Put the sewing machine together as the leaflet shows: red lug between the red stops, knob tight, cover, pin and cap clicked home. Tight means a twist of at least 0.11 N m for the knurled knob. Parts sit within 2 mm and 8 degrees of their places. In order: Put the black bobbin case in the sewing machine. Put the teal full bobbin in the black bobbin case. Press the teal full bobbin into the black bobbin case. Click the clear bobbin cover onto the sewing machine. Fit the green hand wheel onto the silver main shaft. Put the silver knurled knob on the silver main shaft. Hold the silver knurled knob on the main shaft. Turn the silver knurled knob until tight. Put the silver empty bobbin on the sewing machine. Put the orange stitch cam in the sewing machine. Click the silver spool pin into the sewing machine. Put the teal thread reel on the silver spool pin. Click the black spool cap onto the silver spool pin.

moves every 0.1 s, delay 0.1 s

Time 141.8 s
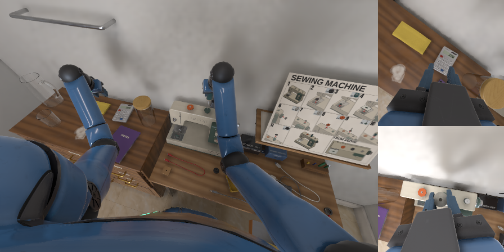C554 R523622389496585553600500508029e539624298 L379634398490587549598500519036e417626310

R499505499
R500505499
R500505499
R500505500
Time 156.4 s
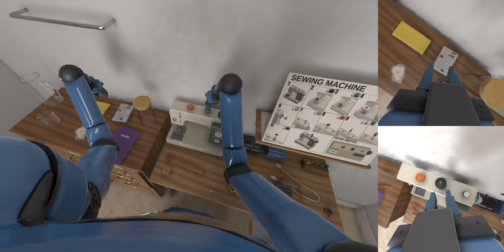C554 R525629376488586550597499525025e543631291 L379634398490587549598500519036e417626310

R506513472
R504508481
R501504491
R500502497
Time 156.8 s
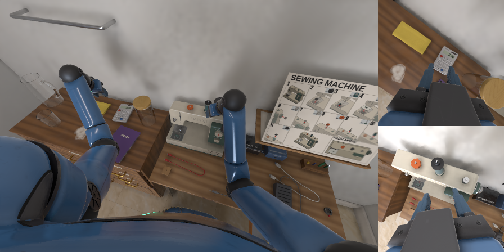C554 R527633366488586550597499525057e545639281 L378633398490586549598500519036e417626311

hold
hold
hold
hold
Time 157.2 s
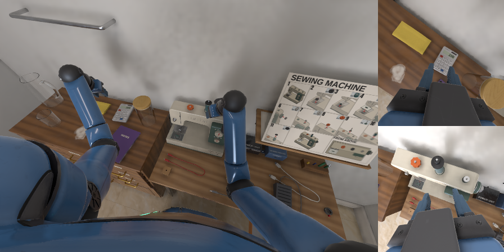C554 R527634365488586549597500525057e545640280 L379634398490587549598500519036e417626310

hold
hold
hold
hold
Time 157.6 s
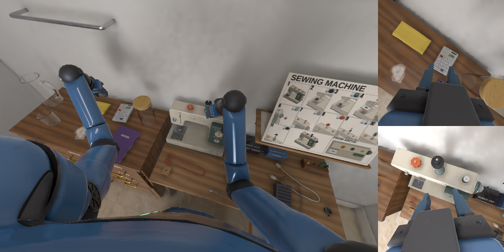C554 R527634365488586549597500525057e545640280 L379634398490587549598500519036e417626310

done
